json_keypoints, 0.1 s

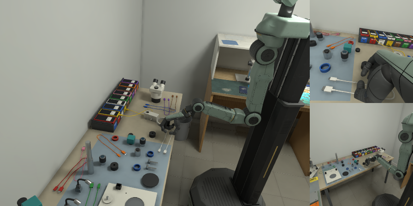R 535 -11 825, 24 35 -90, 82 -57 -1, 5, tips 22 39 129, 24 74 131, 8 53 90, -13 48 80. Base. Camera 779 1129 1745, -11 -85 -52, -99 9 6
{"arm": {"points": [506.3, -53.1, 933.7, 524.6, -3.5, 825.2, 545.3, -18.0, 825.0], "thumb": [22.4, 39.1, 128.6], "index": [23.6, 74.4, 130.8], "middle": [7.8, 52.5, 89.6], "ring": [-13.3, 48.4, 79.9]}, "base": [0.0, 0.0, 0.000]}

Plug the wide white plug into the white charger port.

{"arm": {"points": [519.0, -37.9, 925.9, 530.4, 15.9, 818.5, 553.1, 4.5, 818.2], "thumb": [22.3, 38.9, 129.2], "index": [24.0, 73.5, 130.3], "middle": [7.7, 52.7, 89.9], "ring": [-13.3, 48.6, 79.4]}, "base": [0.1, 0.0, 0.000]}
